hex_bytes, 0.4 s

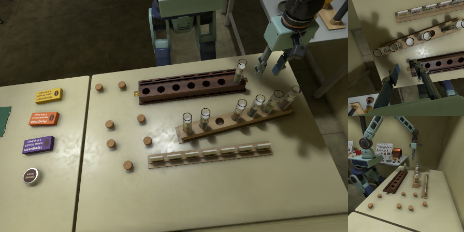R 259 526 407, 0 100 1, -98 0 -18, 46. Base. Camera 728, -7 90 44, 100 8 0

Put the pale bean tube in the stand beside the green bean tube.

AA06C989A7F37F8760AA6800800800
